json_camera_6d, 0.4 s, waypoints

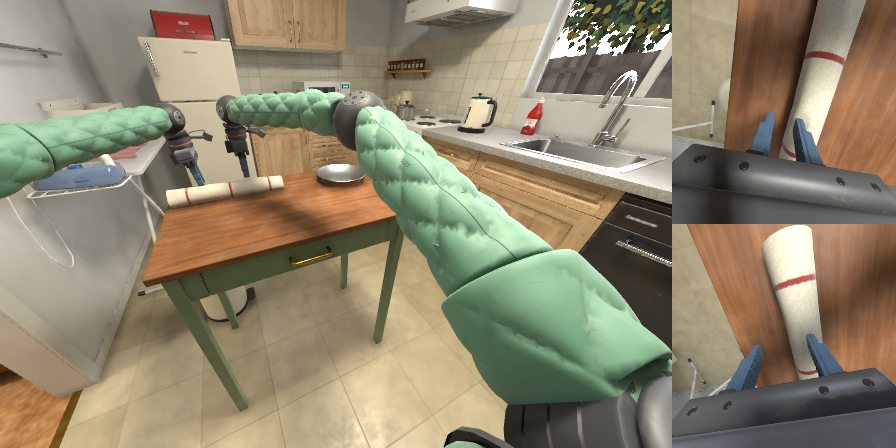R -346 -202 854, 0 83 55, 43 50 -75, 61. L -488 -155 808, 12 80 59, 43 49 -76, 27. Base. Camera 1240, 1 -84 -55
{"right": {"position": [-0.346, -0.202, 0.854], "rotation": [0.900, -0.240, 0.363, 0.435, 0.497, -0.751], "gripper": 0.061}, "left": {"position": [-0.488, -0.155, 0.808], "rotation": [0.896, -0.344, 0.280, 0.425, 0.491, -0.760], "gripper": 0.027}, "base": [0.000, 0.000, 0.000]}

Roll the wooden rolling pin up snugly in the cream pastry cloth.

{"right": {"position": [-0.385, -0.183, 0.810], "rotation": [0.900, -0.241, 0.364, 0.436, 0.523, -0.732], "gripper": 0.080}, "left": {"position": [-0.493, -0.153, 0.805], "rotation": [0.816, -0.572, 0.086, 0.424, 0.492, -0.760], "gripper": 0.028}, "base": [0.000, 0.000, 0.000]}
